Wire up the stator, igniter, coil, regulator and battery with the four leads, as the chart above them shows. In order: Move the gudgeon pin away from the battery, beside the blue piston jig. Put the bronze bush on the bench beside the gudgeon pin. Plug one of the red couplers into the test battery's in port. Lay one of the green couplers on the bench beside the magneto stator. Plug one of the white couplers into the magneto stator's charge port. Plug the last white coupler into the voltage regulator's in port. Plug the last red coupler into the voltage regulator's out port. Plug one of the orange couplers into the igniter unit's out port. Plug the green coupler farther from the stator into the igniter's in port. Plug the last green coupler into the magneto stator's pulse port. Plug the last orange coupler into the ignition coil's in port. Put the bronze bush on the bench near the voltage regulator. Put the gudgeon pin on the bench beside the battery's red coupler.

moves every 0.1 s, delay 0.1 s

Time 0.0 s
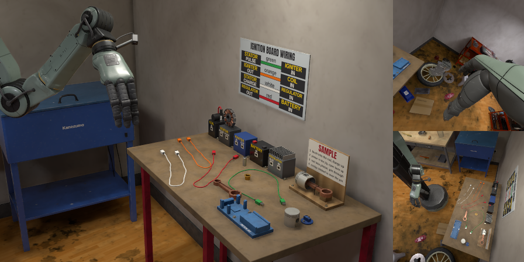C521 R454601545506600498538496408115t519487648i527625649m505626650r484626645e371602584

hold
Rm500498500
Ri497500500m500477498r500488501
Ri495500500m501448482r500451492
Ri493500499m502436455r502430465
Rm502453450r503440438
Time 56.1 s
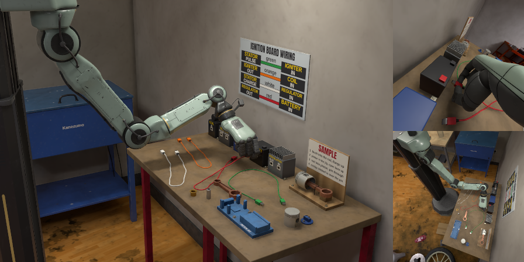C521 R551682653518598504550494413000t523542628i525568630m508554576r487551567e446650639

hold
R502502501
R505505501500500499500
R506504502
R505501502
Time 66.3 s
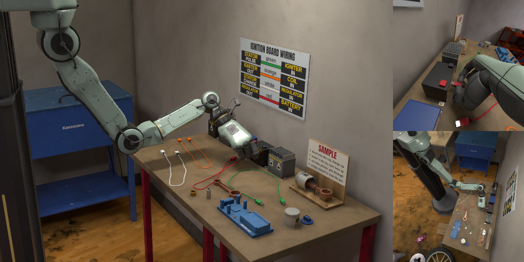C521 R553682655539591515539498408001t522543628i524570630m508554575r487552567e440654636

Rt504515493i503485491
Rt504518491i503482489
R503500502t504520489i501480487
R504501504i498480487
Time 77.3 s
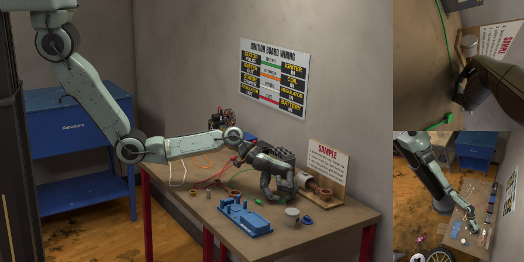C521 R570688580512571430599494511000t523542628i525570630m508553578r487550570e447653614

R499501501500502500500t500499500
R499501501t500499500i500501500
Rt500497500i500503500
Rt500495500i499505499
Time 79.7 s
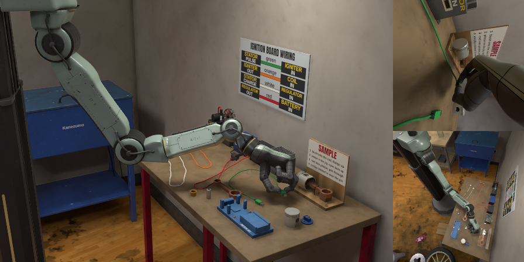C521 R570676582519570432598494521000t522543628i524571630m508553576r487551567e446654613

R494454521500483500500t502513493i503486492
R489458528500483500500t502515492i503484491
R485464534500483500500t502518491i503483490
R482468538501483501500t503520489i504481488
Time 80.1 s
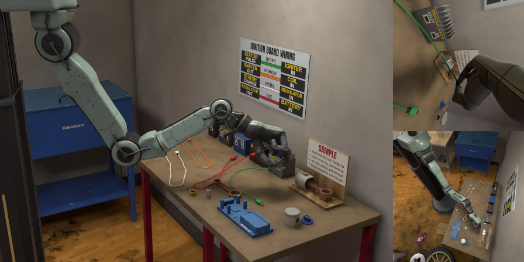C521 R566658594537570439589493546000t522543628i525570631m508554576r487551567e443655613

R481471540501483501500i504480487
R480474541500483501500t503521488i502478486
R478478542500483501500
R477482543501483501500
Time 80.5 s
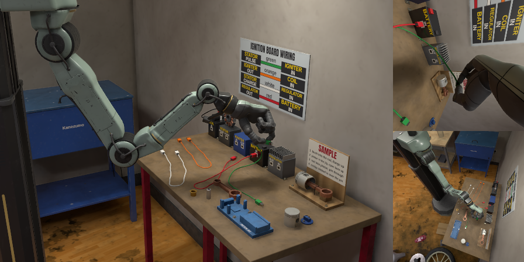C521 R558646612551570450574494567000t521544628i525570631m508554576r487551567e441657615

R476486545501482500500
R475488545500482500500
R474492546500483501500
R474496546501483501500
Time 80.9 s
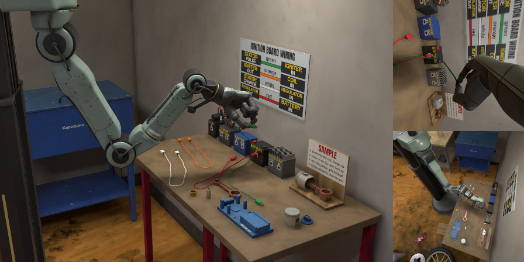C521 R547640633563570466553494584000t522544628i526570631m508554576r487551567e437658618

R474500546501482501500
R474504546500482501500
R475508546500482501500
R475511546501482501500
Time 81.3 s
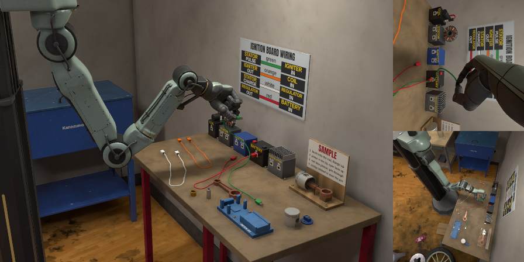C521 R536641654570570483529494596000t522544628i526570631m508554576r487551567e432660621

R475515545501483501500
R476517544501483501500
R477520544501482501500t505521488
R479523543500482501500
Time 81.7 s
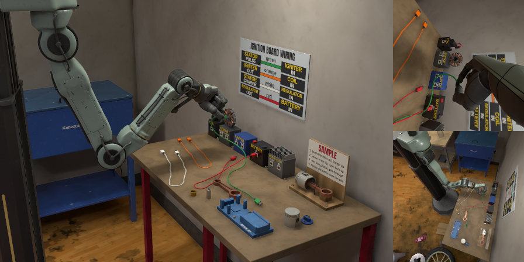C521 R526648674571570502503494600000t522544628i526570631m508554576r487551567e426662623

R481526542500482501500
R483529541501482501500
R485533539501482500500
R487536538501482500500
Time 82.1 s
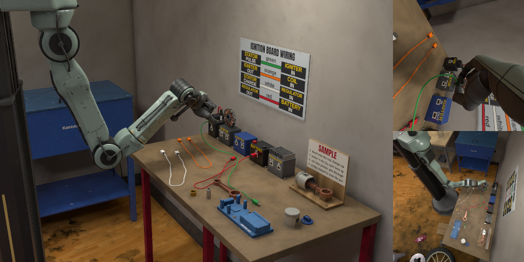C521 R518663696567570523473494596000t522543628i526570631m508554576r487551567e422663625

R489538536501482501500
R491539532500482501500
R495539523500483500500
R498536514501483500500
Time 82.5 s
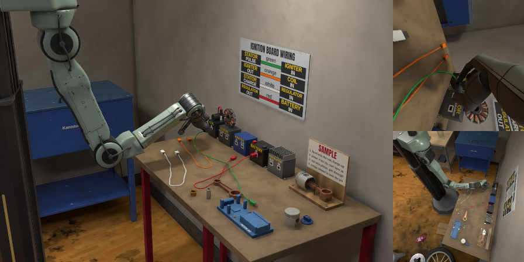C521 R514678708560570538451495587000t522543628i526570631m508554576r487551567e424662627

R500529507501486501500
R501521502500490501500
R500513500
R499506500t504518491i502482489m500500499
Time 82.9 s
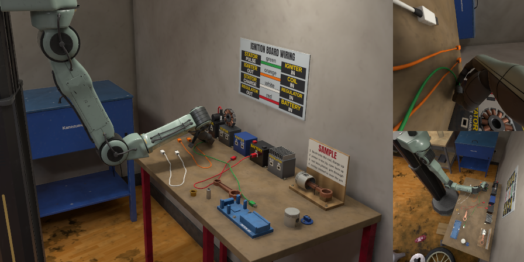C521 R514687710553571547438494579000t522543628i526570631m508554576r487551567e428661628

R499502500t504513493i501485491m500501498r500501498
R500501500500499500500t504509496i501489494
Rr500501500
Rt502510495i502490494m500499501r500500501
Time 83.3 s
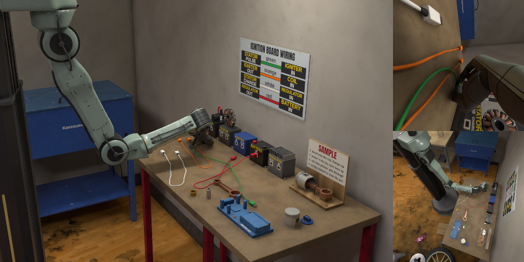C521 R514688710552570548438494578001t524543629i525570631m508555574r487552566e428661628

Rt502511495i502489494
Rt501509496i501490495m500500501
Rt501503499i501496499m500501500
Rt500499500i501500500m500501499
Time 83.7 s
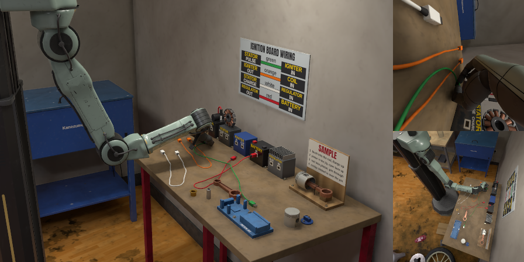C521 R514688710552571548438494578000t523543629i525570631m508555575r487552567e428661628

Ri500501500
Rt501499500
Rt501499500i500501500
Rt501497500i500503499m500500501
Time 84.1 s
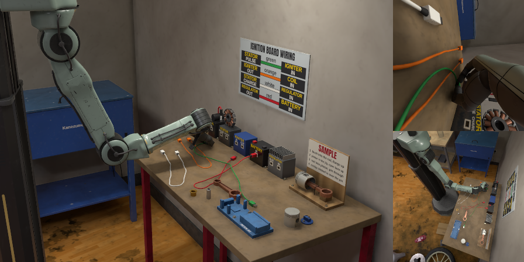C521 R514688710552571548438494578003t523541629i525572631m508555574r487552567e428661628

Rt500492500i499507499m500498505r500498504
Rt500488500i498510499m500499507r500498506
Rt499489501i498506500m500497509r500499506
Rt499492501i499502500m500499509r500499507
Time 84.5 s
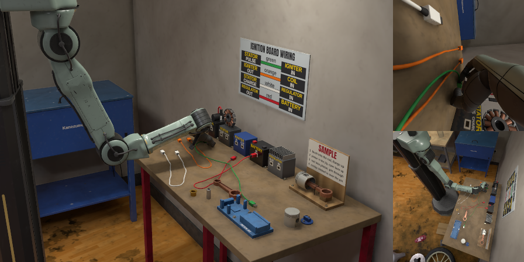C521 R514688710552571548438494578017t523531628i523581630m508553581r487550572e428661628

Rm500500507r500499506
Rt500498500i500499500m500501505r500498505
Rt500500499r500499503
Rt500501499
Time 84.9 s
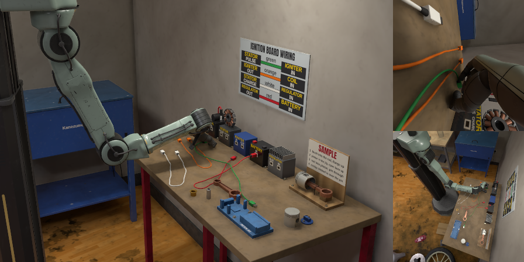C521 R514688710552571548438494578020t522528628i523580630m508553589r487549579e428661628

Rt500502499
Rt500504500
hold
Rt500502501
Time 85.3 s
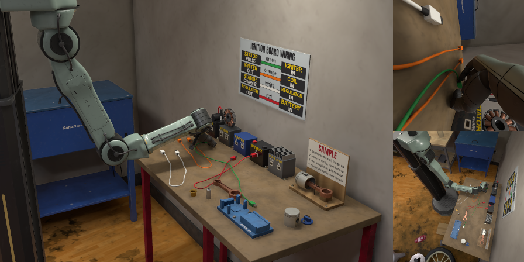C521 R514688710552571548438494578016t522531628i523580630m508553589r487549579e428661628

Rt500501501
hold
hold
R500499500
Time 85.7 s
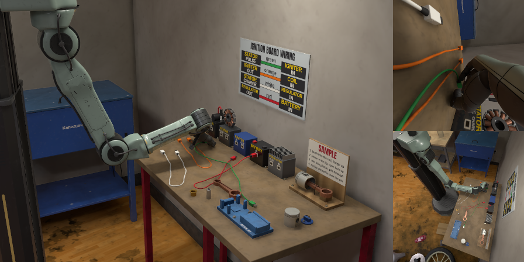C521 R514688710552571548438494578015t522532629i523580630m508553589r487549579e428661628

R500495500
R500490500
R500483500
R500479500
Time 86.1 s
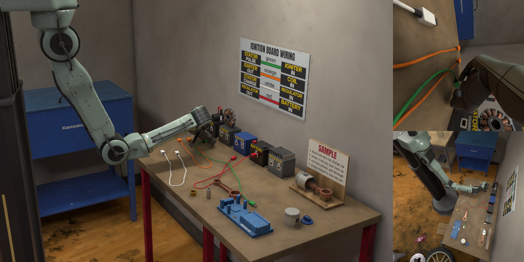C521 R514682710552571548438494578015t522532629i523580630m508553589r487549579e429661628

R500486500
R500496500
hold
hold
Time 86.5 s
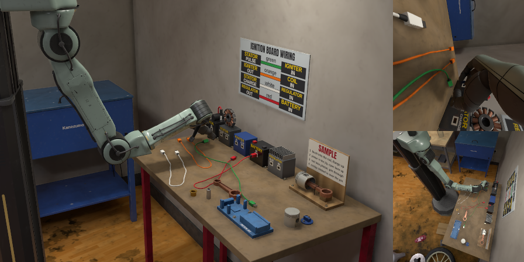C521 R514680710552571548438494578015t522532629i523580630m508553589r487549579e430660629

R498498498500504500500
R494496495501508500500
R489494491502513501500
R487493487503517502500
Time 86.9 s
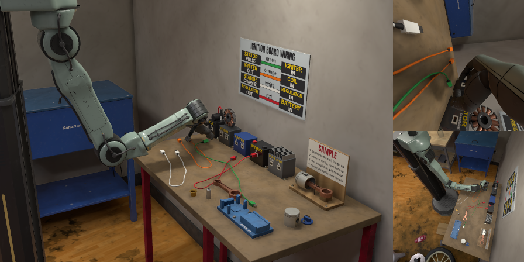C521 R511678707558571540451491586015t522532629i523580630m508553589r487549579e423663626

R486492485504518502500
R486492485505517503500
R486492486506517505500
R486493486506516507500
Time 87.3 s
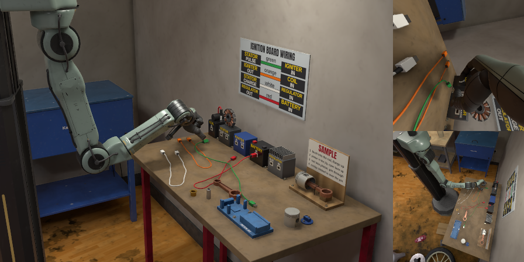C521 R506675701563571531473483595015t522532629i523580630m508553589r487549579e409666621

R486493485506515508500
R487493485507515509500
R488494486507514510500
R488495486507513510500
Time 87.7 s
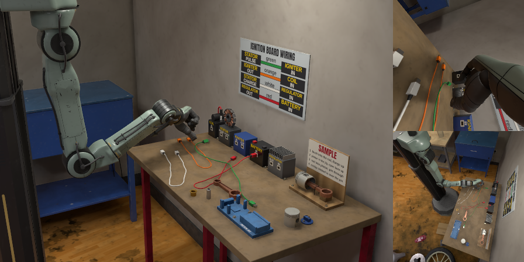C521 R499672694559577525498471596015t522532629i523580630m508553589r487549579e399667616

R487496486507513511500
R487497486507512512500
R488497486506511513500
R488498487506511513500
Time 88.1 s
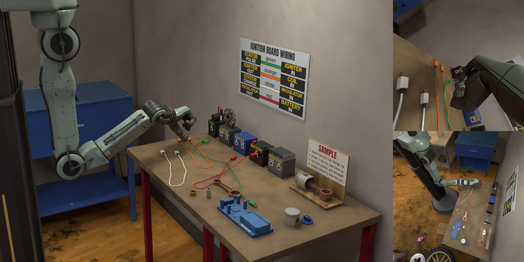C521 R493671688548584523521463590015t522532629i523580630m508553589r487549579e392667613

R488500487506511514500
R489500486505511514500
R489500487505511514500
R489502488505510515500
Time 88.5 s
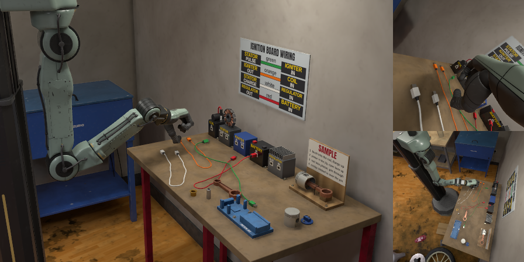C521 R487671682534591525544462581015t522532629i523580630m508553589r487549579e387667611

R489503488505510515500
R489503488504511514500
R489503488504511514500
R489503488504511515500
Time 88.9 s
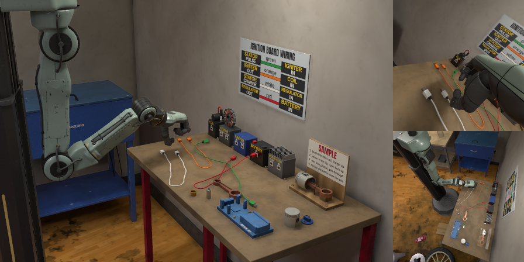C521 R481673676515595528567469568015t522532629i523580630m508553589r487549579e384667610

R489503488504511514500
R489504489503512514500
R489506491503512514500
R490507494503512513500
